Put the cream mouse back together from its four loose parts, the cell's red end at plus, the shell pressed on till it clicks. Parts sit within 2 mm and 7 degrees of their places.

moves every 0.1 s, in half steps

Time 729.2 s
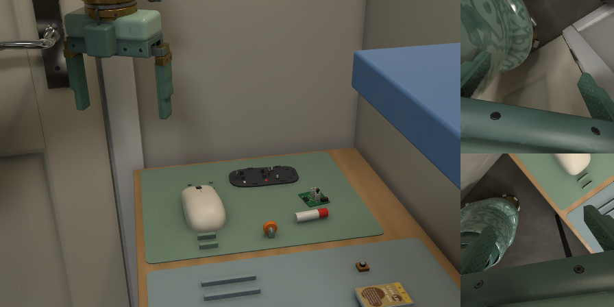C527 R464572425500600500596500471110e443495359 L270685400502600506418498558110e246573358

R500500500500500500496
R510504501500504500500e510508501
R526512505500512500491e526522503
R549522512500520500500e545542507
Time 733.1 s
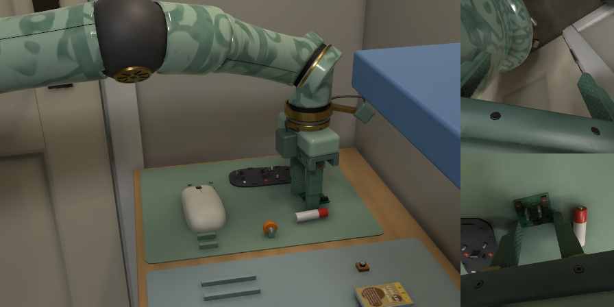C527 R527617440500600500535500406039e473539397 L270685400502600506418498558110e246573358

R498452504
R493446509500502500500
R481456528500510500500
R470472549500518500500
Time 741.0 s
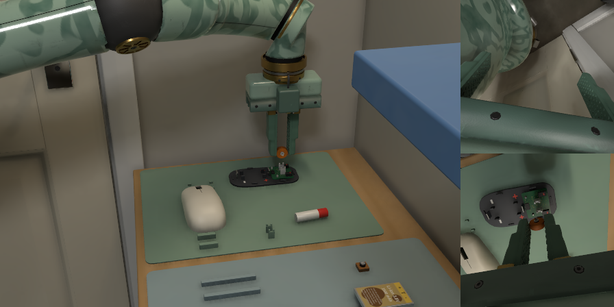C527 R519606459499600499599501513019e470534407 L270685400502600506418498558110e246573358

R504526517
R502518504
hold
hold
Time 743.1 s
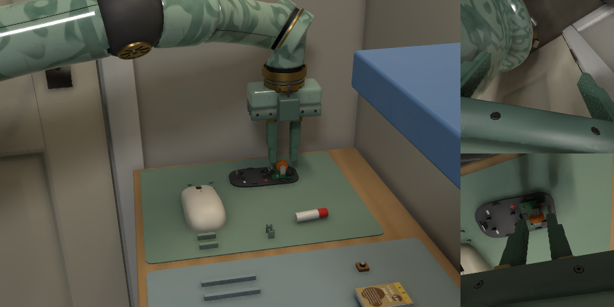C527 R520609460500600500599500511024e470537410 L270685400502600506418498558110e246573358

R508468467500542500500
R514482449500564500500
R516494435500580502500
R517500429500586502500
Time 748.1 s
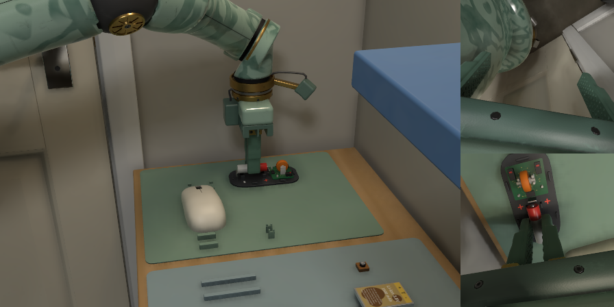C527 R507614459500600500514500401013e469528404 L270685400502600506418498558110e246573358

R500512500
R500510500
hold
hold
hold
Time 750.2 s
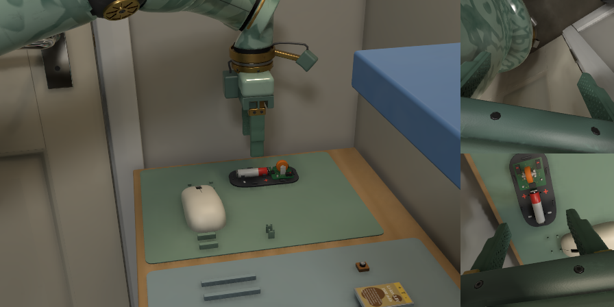C527 R507602459500600500514500401070e468524402 L270685400502600506418498558110e246573358

R493500491500488500500
R488502482500472500500
R481504474500454500500
R474504467500438500500
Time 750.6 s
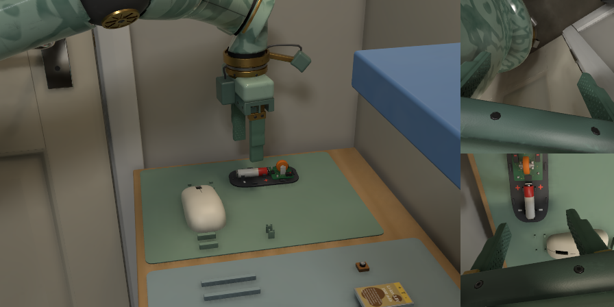C527 R504602454500600500538500408070e469524396 L270685400502600506418498558110e246573358

R469504460500424500500
R465506454500418502500
R466508452500416502500
R468506452500418500500e507584426
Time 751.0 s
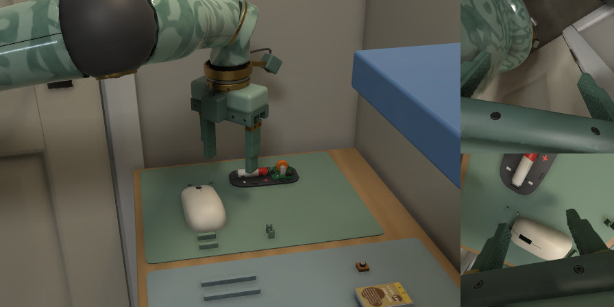C527 R497604444500600501584500446070e471533380 L270685400502600506418498558110e246573358

R470504464498432500500e503572444 Le500500502
R477504475498448500500e495518473
R481504476498456500500
R481502474500458500500
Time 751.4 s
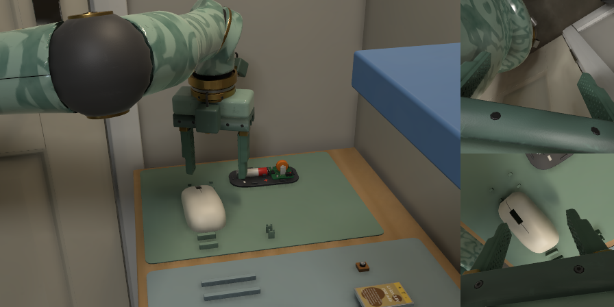C527 R493605439501600500599499483070e471538371 L270685400502600506418498558110e246573358

R480502469500452502500
R478504467500446502500
R481504472500452500500
R486502480500466500500
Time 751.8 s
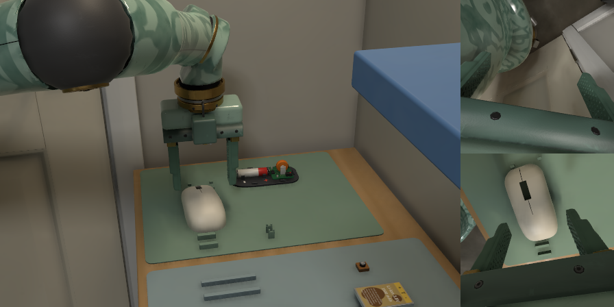C527 R489606433500600500599500515070e468530367 L270685400502600506418498558110e246573358

R493500491498482500500
hold
hold
R500514498
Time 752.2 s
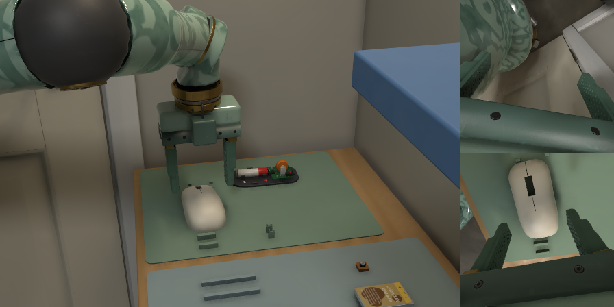C527 R488606432500600500597500523070e468530366 L270685400502600506418498558110e246573358

R500528496
R500534498
R500534500
R500530500502498500500
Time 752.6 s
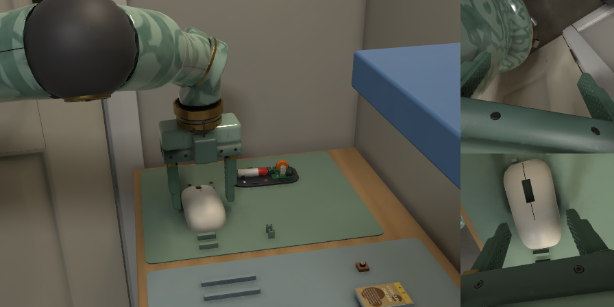C527 R488613432500600500597500523070e469533367 L270685400502600506418498558110e246573358

R498524498
R498514500500500500500
R500504500
hold
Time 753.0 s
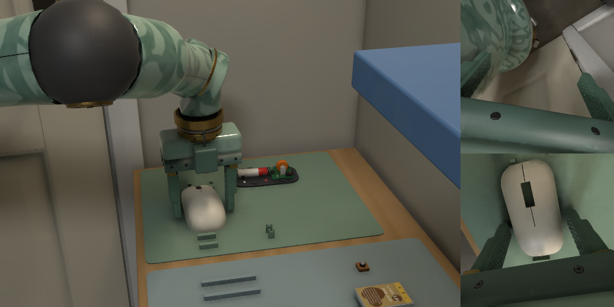C527 R488616432500600500597500524070e469534367 L270685400502600506418498558110e246573358

R500498500500500500483
hold
hold
hold
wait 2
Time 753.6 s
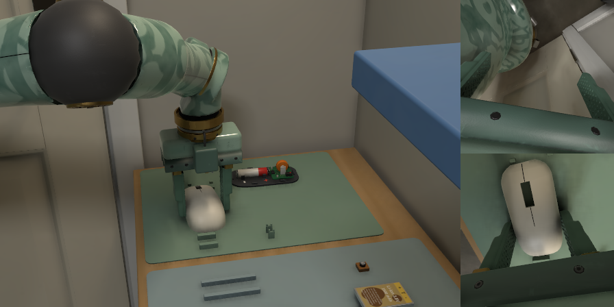C527 R488616432500600500597500524056e469535367 L270685400502600506418498558110e246573358

R500480500
R500462500500502500500
R503448504500508500500
R509446511500518500500
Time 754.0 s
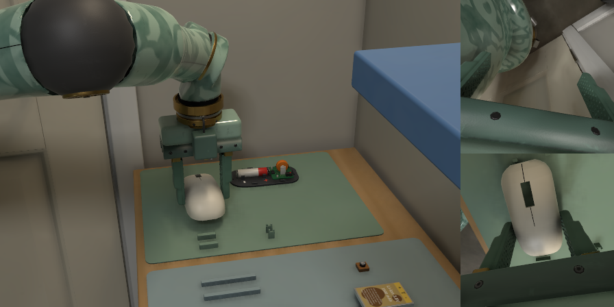C527 R488609432500600500598500521056e468531367 L270685400502600506418498558110e246573358

R523462527500546500500
R531482540500572500500e519552528
R533496546500580500500e524602531
R533500542500578500500e516646536
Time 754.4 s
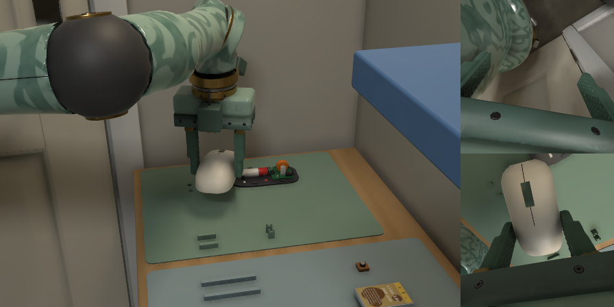C527 R494604440500600500597500477056e471542371 L270685400502600506418498558110e246573358

R537502541500580500500e507644559
R538500551500586498500e501596575
R538498555498588498500
R538496555498590498500
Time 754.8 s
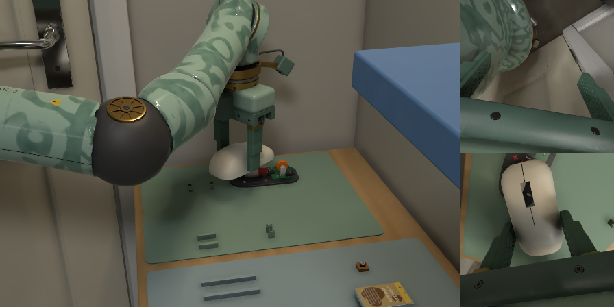C527 R502604449499600500565501424056e472564385 L270685400502600506419498558110e246573358

R536500551500586498500
R533504544500580496500
R522510531500556496500
R512518516500524498500
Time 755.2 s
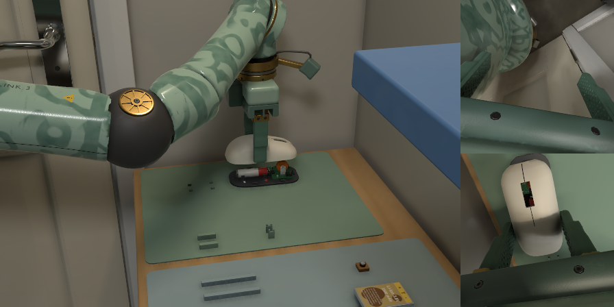C527 R509606458499600500515500401056e471566399 L270685400502600506418498558110e246573358

R505518505
R502508502
hold
R500498500500500498497
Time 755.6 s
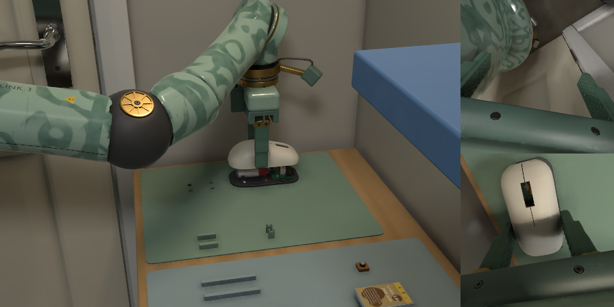C527 R509608459499600500513500401056e471567400 L270685400502600506418498558110e246573358

hold
hold
R500506498
R501514494
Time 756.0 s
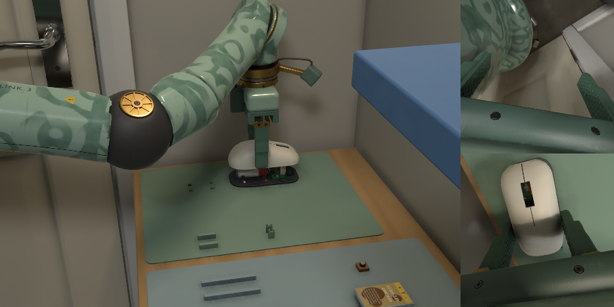C527 R510608459500600500513500401057e471567399 L270685400502600506418498558110e246573358

R501520494
R498520496
R498520498
R500518500
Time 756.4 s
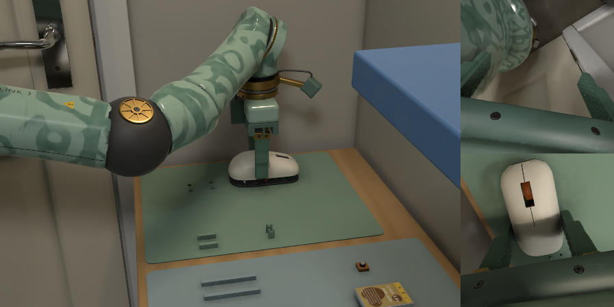C527 R510613458500600500513500401057e470569398 L270685400502600506418498558110e246573358

R500514500
hold
R500500500500502500500
hold
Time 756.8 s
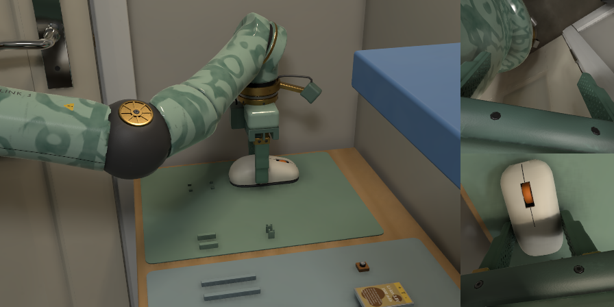C527 R510615458500600500512500401057e470570398 L270685400502600506418498558110e246573358

R500502500500500500490
hold
R500504498
R500506498
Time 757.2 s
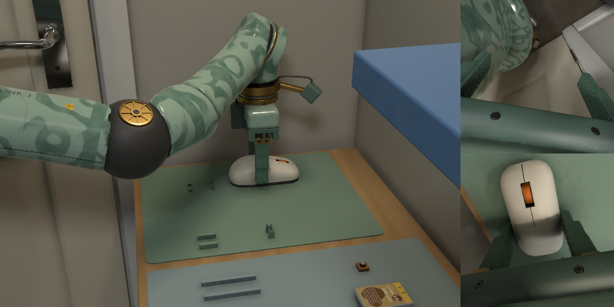C527 R510615458500600500512500401056e470570398 L270685400502600506418498558110e246573358

R500510500
R500514500
R500516500
R500520498
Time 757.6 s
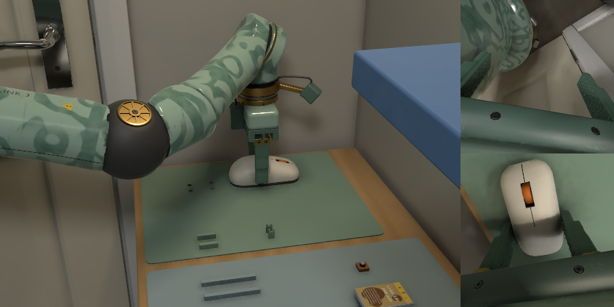C527 R510615458500600500512500401056e470570398 L270685400502600506418498558110e246573358

R500524498
R500526498
R500528500
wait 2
R500522500
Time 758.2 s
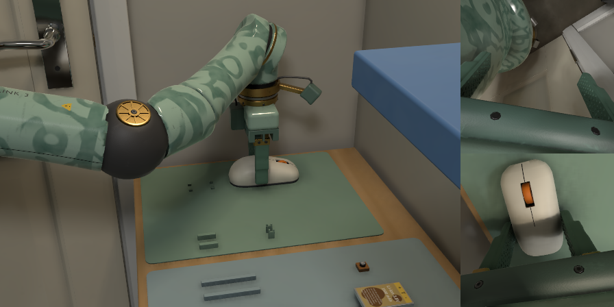C527 R510615458500600501512501401056e470570398 L269685400502600506418499558110e246573358

R500516498
R500510498
R500504498
R500498500
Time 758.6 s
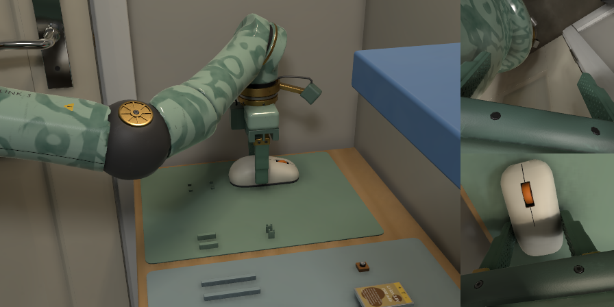C527 R510615458500600500512500401056e470570398 L270685400502600506418498558110e246573358

R500494500
R500490500
R498486500
R498490498
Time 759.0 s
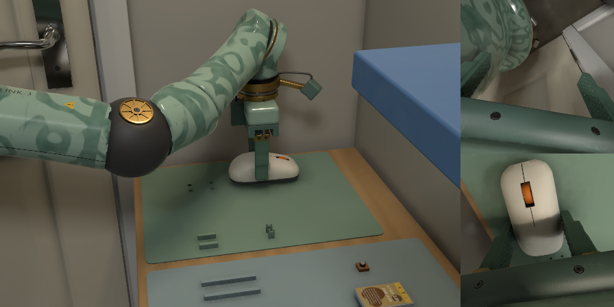C527 R510614458500600500512500401056e470569398 L270684400502600506418498558110e246573358

hold
hold
hold
hold
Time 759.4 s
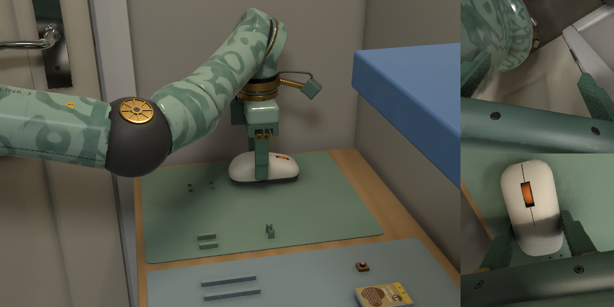C527 R510613458500600500512500401056e471569398 L270685400502600506418498558110e246573358

hold
hold
hold
hold
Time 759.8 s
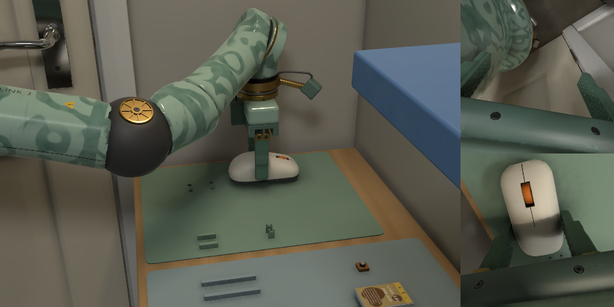C527 R510613458500600500512500401056e470569398 L270685400502600506418498558110e246573358

hold
hold
hold
R500498500
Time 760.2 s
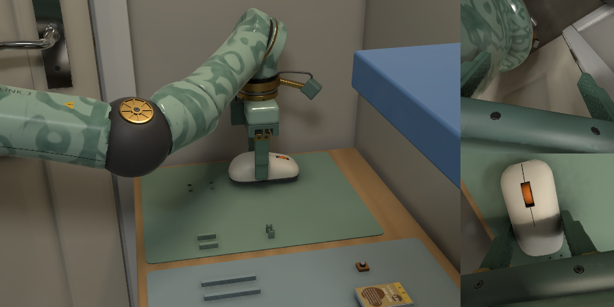C527 R510613458500600500512500401056e470569398 L270685400502600506418498558110e246573358

hold
hold
hold
hold
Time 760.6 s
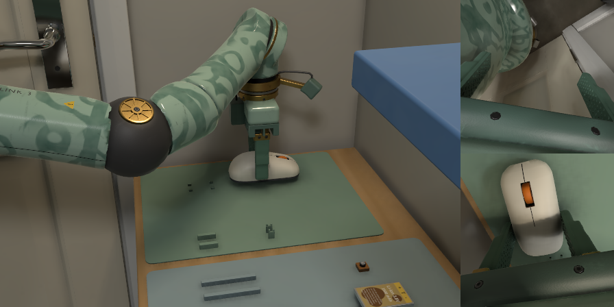C527 R510613458500600500512500401056e470569398 L270685400502600506418498558110e246573358

hold
hold
hold
hold
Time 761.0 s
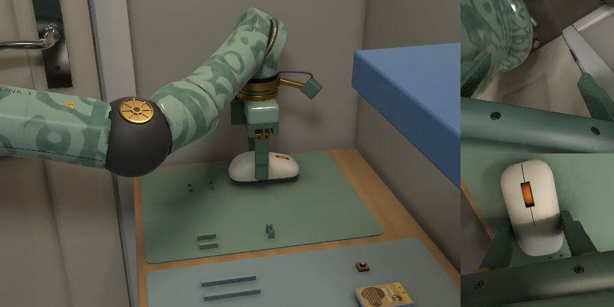C527 R510613458500600500512500401056e470569398 L270685400502600506418498558110e246573358

hold
hold
hold
R500506500
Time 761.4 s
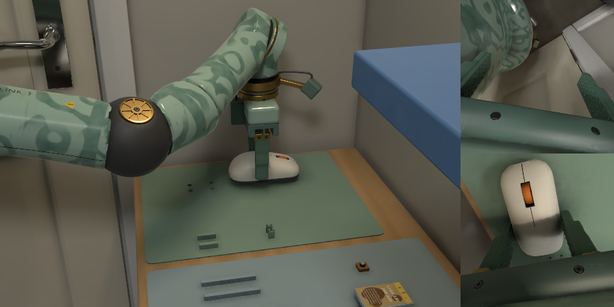C527 R510613458500600500512500401056e470569398 L270685400502600506418498558110e246573358

R500510500
R498510500
R498506500500500500518
R500502500
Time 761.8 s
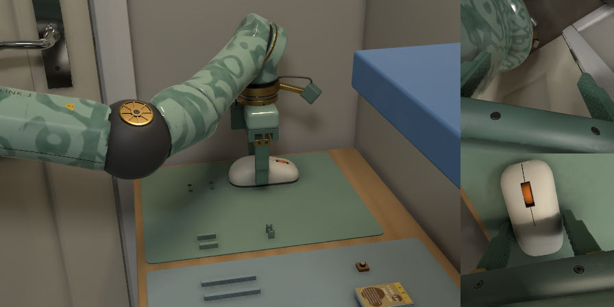C527 R510615458500600500512500401074e470570398 L270685400502600506418498558110e246573358

R500502500
hold
R500496500
R500480500
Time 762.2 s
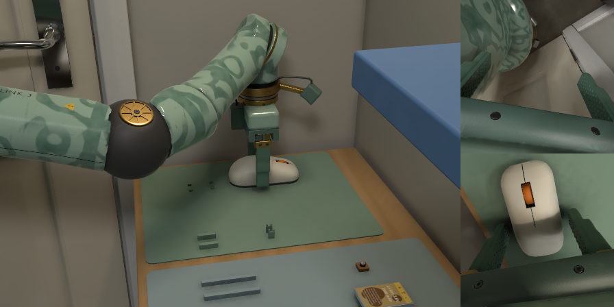C527 R510615458500600500512500401074e470570398 L270685400502600506418498558110e246573358

R500462498500500500505
R500438498
R500418500500500500503
R500410500
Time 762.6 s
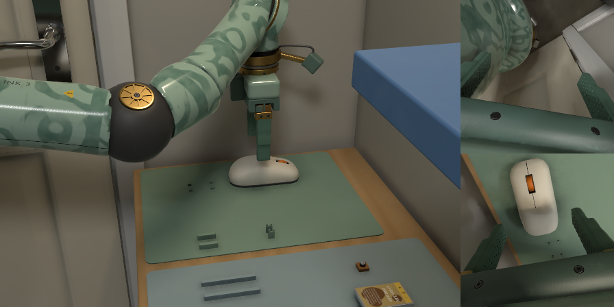C527 R510601458500600500513500401082e471565399 L270685400502600506418498558110e246573358

R500416498
R500434498
R498456500
R498478502
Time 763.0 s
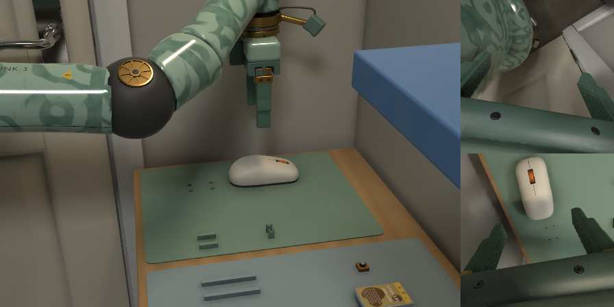C527 R510588458500600500513500401082e472558401 L270685400502600506418498558110e246573358

hold
hold
R500500498
hold
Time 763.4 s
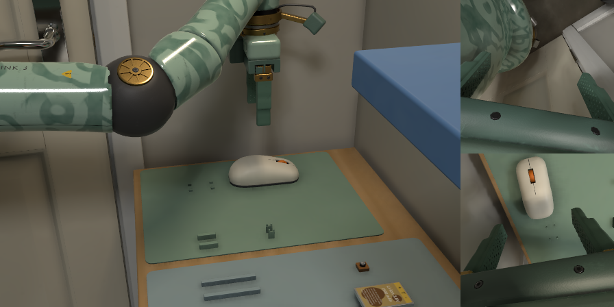C527 R510588458500600500513500401082e472558401 L270685400502600506418498558110e246573358

hold
hold
hold
hold
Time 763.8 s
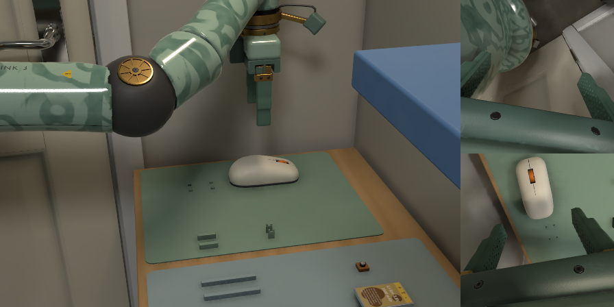C527 R510588458500600500513500401082e472558401 L270685400502600506418498558110e246573358

done
